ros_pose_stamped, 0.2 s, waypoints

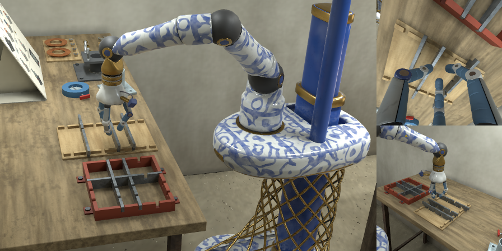R 545 -69 926, 0 -1 -100, 99 -14 0, 29, tips 0 -23 147, 19 12 147, -19 11 147. Base. Camera 1055 1457 1780, -40 -79 -46, -90 42 5
pose: {position: {x: 0.5452, y: -0.0690, z: 0.9263}, orientation: {x: 0.756, y: 0.654, z: -0.002, w: 0.004}}
gripper: {position: 0.0291}
thumb: {thumb_x: 0.0000, thumb_y: -0.0228, thumb_z: 0.1467}
index: {index_x: 0.0193, index_y: 0.0116, index_z: 0.1470}
middle: {middle_x: -0.0193, middle_y: 0.0113, middle_z: 0.1468}
base: {forward: 0.0000, left: 0.0000, turn_left: 0.000}

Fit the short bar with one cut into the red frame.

pose: {position: {x: 0.5335, y: -0.1035, z: 0.9211}, orientation: {x: 0.756, y: 0.654, z: -0.004, w: 0.006}}
gripper: {position: 0.0293}
thumb: {thumb_x: 0.0000, thumb_y: -0.0233, thumb_z: 0.1467}
index: {index_x: 0.0195, index_y: 0.0116, index_z: 0.1469}
middle: {middle_x: -0.0196, middle_y: 0.0116, middle_z: 0.1472}
base: {forward: 0.0000, left: -0.0001, turn_left: 0.000}
